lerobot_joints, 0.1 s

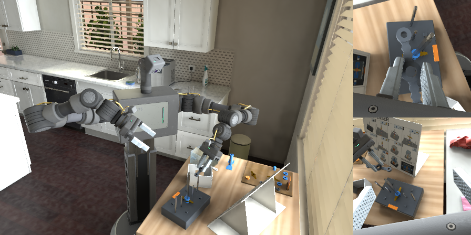R joints 113 49 -75 123 -56 9 -60, 506 -120 489, 41 71 -58, 86 -50 0, 110. L joints 87 48 -73 121 -69 7 -91, 482 161 264, 12 -54 -83, -98 -22 0, 25. Torso joints 815. Base. Camera 1372 -379 1016, -83 36 -42, 38 92 4
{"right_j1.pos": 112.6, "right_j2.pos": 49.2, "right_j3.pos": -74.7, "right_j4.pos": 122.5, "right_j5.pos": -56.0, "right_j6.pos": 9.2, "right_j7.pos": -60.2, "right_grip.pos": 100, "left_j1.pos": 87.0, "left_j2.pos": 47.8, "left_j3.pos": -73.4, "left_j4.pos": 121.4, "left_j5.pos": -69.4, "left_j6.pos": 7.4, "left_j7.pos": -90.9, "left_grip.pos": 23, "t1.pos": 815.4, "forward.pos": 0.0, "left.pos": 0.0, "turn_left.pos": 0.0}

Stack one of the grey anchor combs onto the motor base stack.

{"right_j1.pos": 112.8, "right_j2.pos": 49.0, "right_j3.pos": -74.7, "right_j4.pos": 122.6, "right_j5.pos": -56.1, "right_j6.pos": 9.1, "right_j7.pos": -59.9, "right_grip.pos": 100, "left_j1.pos": 88.4, "left_j2.pos": 42.8, "left_j3.pos": -73.1, "left_j4.pos": 118.2, "left_j5.pos": -70.1, "left_j6.pos": 9.6, "left_j7.pos": -92.7, "left_grip.pos": 18, "t1.pos": 815.3, "forward.pos": 0.0, "left.pos": 0.0, "turn_left.pos": 0.0}
